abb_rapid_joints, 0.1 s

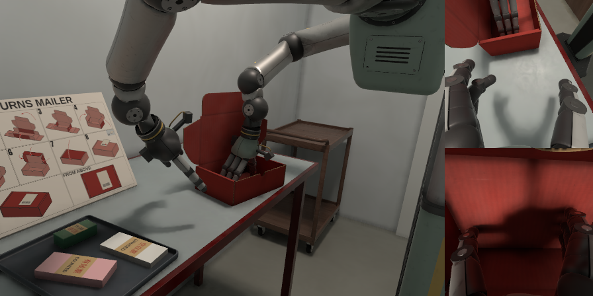R joints 75 15 -111 100 -67 -26 91, 427 -35 19, 13 -1 -99, 12 99 1, 126, tips 0 -76 145, 23 76 146, 0 74 147, -23 74 146. L joints 83 61 -113 98 -42 31 102, 455 217 114, -13 -66 -74, -90 40 -20, 102, tips 0 75 145, 23 -74 147, 0 -44 146, -23 -72 148. Torso joints 819. Base. Camera -17 865 407, 48 -83 -28, -86 -51 6
T_ROB_R: MoveAbsJ [74.7,14.9,-110.9,100.1,-67.5,-26.5,91.2], vmax, fine, tool0;
T_ROB_R: g_MoveTo 126.1;
T_ROB_R: Set_thumb [0.0,-76.0,144.8];
T_ROB_R: Set_index [23.0,76.1,145.9];
T_ROB_R: Set_middle [0.0,73.7,146.5];
T_ROB_R: Set_ring [-23.0,74.4,146.3];
T_ROB_L: MoveAbsJ [82.6,60.9,-112.8,97.7,-42.3,30.7,101.7], vmax, fine, tool0;
T_ROB_L: g_MoveTo 102.1;
T_ROB_L: Set_thumb [0.0,75.5,145.2];
T_ROB_L: Set_index [23.0,-74.2,146.6];
T_ROB_L: Set_middle [0.0,-44.3,146.3];
T_ROB_L: Set_ring [-23.0,-72.5,147.8];
Set_torso [818.9];
Set_base [0.0,0.0,0.0];

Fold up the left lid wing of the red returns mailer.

T_ROB_R: MoveAbsJ [74.5,13.5,-111.3,98.8,-68.5,-26.7,92.2], vmax, fine, tool0;
T_ROB_R: Set_thumb [0.0,-75.8,145.0];
T_ROB_R: Set_index [23.0,67.6,148.9];
T_ROB_R: Set_middle [0.0,74.5,146.7];
T_ROB_R: Set_ring [-23.0,74.6,146.2];
T_ROB_L: MoveAbsJ [87.5,56.4,-113.5,95.9,-48.4,26.6,98.3], vmax, fine, tool0;
T_ROB_L: g_MoveTo 101.9;
T_ROB_L: Set_thumb [0.0,75.1,144.7];
T_ROB_L: Set_index [23.0,-74.8,146.5];
T_ROB_L: Set_middle [0.0,-44.0,146.3];
T_ROB_L: Set_ring [-23.0,-72.2,147.5];
Set_base [0.2,0.1,0.0];
